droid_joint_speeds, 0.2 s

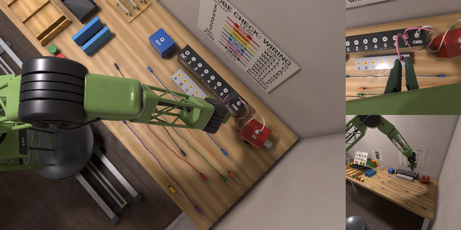R joints 7 48 90 40 31 -83, 1015 -32 164, 32 30 -90, 69 -72 1, 10. Torso joints 740. Camera 826 -223 1188, -1 17 -99, 99 -14 -3

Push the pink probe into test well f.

[-0.03, -0.11, 0.43, 1.17, -0.39, -0.80, 1.00, 0.000]
